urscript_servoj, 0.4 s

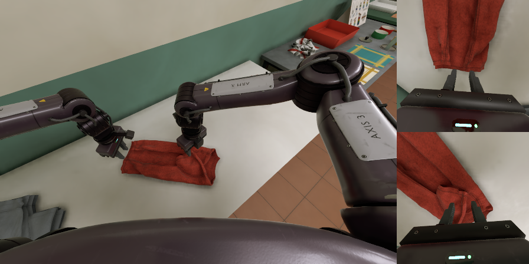R joints 95 6 -110 91 -70 5 129, 436 26 77, 0 -1 -100, 71 -70 0, 39. L joints 99 67 -117 111 -69 -5 35, 425 320 72, 4 -1 -100, -99 12 -4, 30. Torso joints 737. Base. Head 0 54. Camera 129 4 638, 58 0 -82, 0 -100 0
servoj([1.6603, 0.1100, -1.9285, 1.5813, -1.2237, 0.0800, 2.2518]) # right
rq_move(164) # right
servoj([1.7316, 1.1708, -2.0447, 1.9335, -1.2055, -0.0809, 0.6192]) # left
rq_move(185) # left
set_torso([0.737])
set_base([0.000, 0.000, 0.0000])
set_head([0.0000, 0.9490])

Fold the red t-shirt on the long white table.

servoj([1.6606, 0.1126, -1.9285, 1.5838, -1.2230, 0.0793, 2.2517]) # right
servoj([1.7320, 1.1698, -2.0444, 1.9351, -1.2064, -0.0816, 0.6217]) # left
set_base([0.001, -0.031, 0.1041])
set_head([0.0003, 0.9473])
